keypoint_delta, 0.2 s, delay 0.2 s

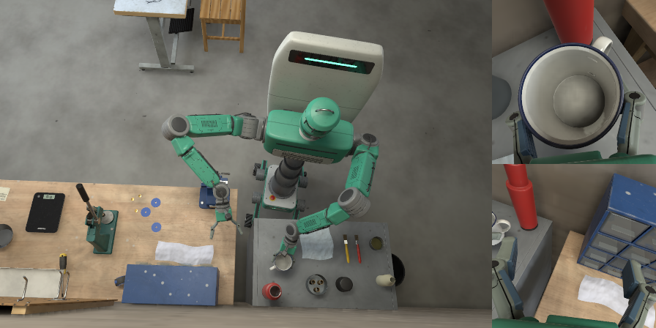R -23 1572 244, 13 50 -85, -99 0 -15, 116. L 255 1767 144, -22 71 -68, -95 -1 30, 82. Base. Camera 1865, 4 93 36, 100 -4 0

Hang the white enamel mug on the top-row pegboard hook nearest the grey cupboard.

R500500500500500500500500500 L504412521512499494489500503 B500500500
